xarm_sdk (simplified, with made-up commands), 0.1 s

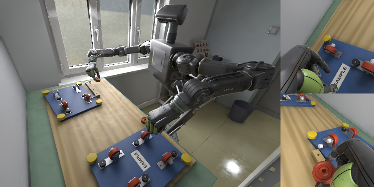R 505 -209 110, -26 34 -91, 55 82 15, 27, tips 15 17 124, 15 74 125, 7 45 63, -10 42 56, -22 42 51. L 354 471 176, 0 0 -100, -97 26 0, 14, tips 15 -26 124, 15 -67 125, 6 -44 74, -9 -40 66, -21 -39 59. Base. Camera 577 765 565, -37 -77 -52, -92 39 8
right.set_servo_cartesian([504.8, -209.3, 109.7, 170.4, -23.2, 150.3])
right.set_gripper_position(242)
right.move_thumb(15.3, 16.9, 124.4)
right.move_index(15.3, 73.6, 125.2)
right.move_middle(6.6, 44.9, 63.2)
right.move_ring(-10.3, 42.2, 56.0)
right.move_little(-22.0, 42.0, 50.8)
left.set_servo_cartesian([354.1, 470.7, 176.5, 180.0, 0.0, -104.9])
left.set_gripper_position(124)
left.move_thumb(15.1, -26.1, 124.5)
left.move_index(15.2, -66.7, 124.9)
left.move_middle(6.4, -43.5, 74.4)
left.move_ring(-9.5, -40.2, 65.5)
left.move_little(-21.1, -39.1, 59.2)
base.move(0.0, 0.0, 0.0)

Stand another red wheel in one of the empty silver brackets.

right.set_servo_cartesian([522.3, -209.7, 124.2, 168.0, -14.7, 155.6])
right.set_gripper_position(109)
right.move_thumb(16.1, 35.7, 120.5)
right.move_index(17.3, 55.8, 121.3)
right.move_middle(6.7, 45.0, 63.1)
right.move_ring(-10.6, 42.4, 55.8)
right.move_little(-21.6, 42.0, 50.7)
left.set_servo_cartesian([353.9, 470.6, 176.6, 180.0, 0.0, -104.9])
left.set_gripper_position(125)
left.move_thumb(14.9, -25.9, 124.5)
left.move_index(15.1, -67.0, 124.9)
left.move_middle(6.4, -43.5, 74.5)
left.move_ring(-9.5, -40.2, 65.6)
left.move_little(-21.4, -39.1, 60.1)
